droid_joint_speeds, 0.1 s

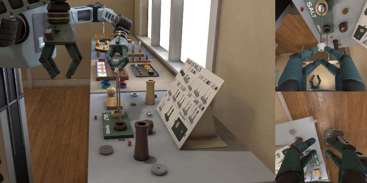R joints 73 96 -48 130 -72 107 34, 315 -360 341, 0 0 -100, -100 -6 0, 27, tips 18 -22 132, 19 21 131, -19 21 131, -19 -21 131. L joints 101 65 -104 124 -62 52 46, 387 86 257, -3 -64 -77, 100 -4 0, 12, tips 19 14 131, 19 -14 131, -19 -6 128, -19 6 128. Torso joints 753. Base. Camera 606 -1130 542, -10 95 -31, 99 11 1

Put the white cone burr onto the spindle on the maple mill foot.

[0.00, 0.00, 0.00, 0.00, 0.00, 0.00, 0.00, 0.76, 0.000, 0.000, 0.000, 0.000, 0.000, 0.000, 0.000, 0.000, 0.000, 0.000, 0.000, 0.000, -0.13, -0.02, -0.07, -0.05, -0.09, -0.11, -0.09, 1.00, 0.000, 0.000, 0.000, 0.000, 0.000, 0.000, 0.000, 0.000, 0.000, 0.000, 0.000, 0.000, 0.000, 0.000, 0.000, 0.00]
